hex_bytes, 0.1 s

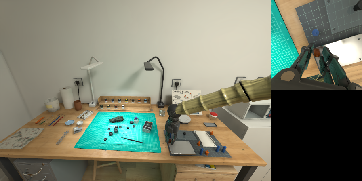R 241 595 552, 1 100 -1, 80 -1 -60, 28. Base. Camera 645, 0 38 92, 100 0 0

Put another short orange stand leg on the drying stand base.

8668577697FF7FF7C7BFD800800800
